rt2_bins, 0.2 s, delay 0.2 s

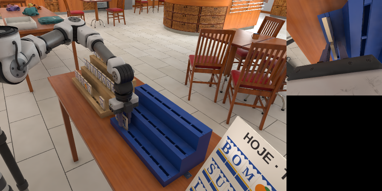R 583 -137 60, 0 0 -100, 100 0 0, 26. Base. Camera 269 -709 592, 49 69 -52, 82 -57 2

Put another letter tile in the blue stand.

0 128 128 147 128 128 128 194 128 128 128
